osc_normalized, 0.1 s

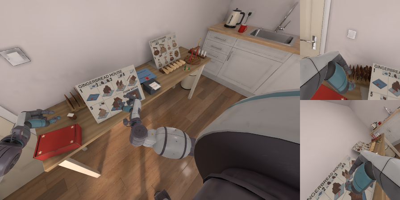R 595 -174 995, 95 27 -15, 30 -94 15, 14, tips 21 34 153, 23 82 155, 9 55 93. L 677 176 1029, 41 -65 -64, -90 -39 -19, 14, tips 21 -34 153, 23 -82 155, 9 -55 93. Base. Camera 135 -47 1507, 53 -38 -76, -58 -81 0

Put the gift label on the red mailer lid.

[0.000, 0.000, 0.000, 0.000, 0.000, 0.000, 0.76, 0.000, 0.000, 0.000, 0.000, 0.000, 0.000, 0.000, 0.000, 0.000, 0.000, 0.000, 0.000, 0.000, 0.000, 0.000, 0.77, 0.000, 0.000, 0.000, 0.000, 0.000, 0.000, 0.000, 0.000, 0.000, 0.002, -0.051, 0.005]
